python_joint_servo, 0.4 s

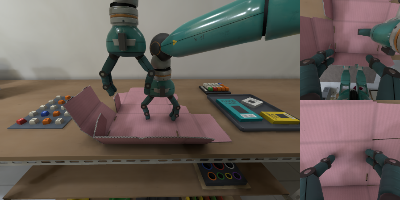R joints 86 21 -84 54 -92 74 -41, 548 -38 19, 1 -1 -100, 2 -100 1, 76, tips 0 -46 145, 12 45 146, -12 48 146. L joints 86 35 -66 83 -95 95 -26, 489 56 151, -1 1 -100, -1 -100 -1, 79, tips 0 48 146, 12 -47 146, -12 -47 146. Torso joints 486. Base. Head 0 28. Camera 197 -1 272, 88 0 -47, 0 -100 0
right.servo_j([1.492, 0.362, -1.470, 0.938, -1.606, 1.298, -0.708])
right.gripper.move(0.076)
right.move_thumb(0.000, -0.046, 0.145)
right.move_index(0.012, 0.045, 0.146)
right.move_middle(-0.012, 0.048, 0.146)
left.servo_j([1.498, 0.608, -1.152, 1.448, -1.665, 1.650, -0.453])
left.gripper.move(0.079)
left.move_thumb(0.000, 0.048, 0.146)
left.move_index(0.012, -0.047, 0.146)
left.move_middle(-0.012, -0.047, 0.146)
torso.move(0.486)
base.move(0.000, 0.000, 0.000)
head.move(0.002, 0.489)

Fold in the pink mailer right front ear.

right.servo_j([1.480, 0.345, -1.483, 0.911, -1.617, 1.287, -0.714])
right.move_thumb(0.000, -0.047, 0.146)
right.move_index(0.012, 0.046, 0.147)
right.move_middle(-0.012, 0.046, 0.147)
left.servo_j([1.389, 0.533, -1.234, 1.375, -1.776, 1.510, -0.474])
left.gripper.move(0.078)
torso.move(0.485)
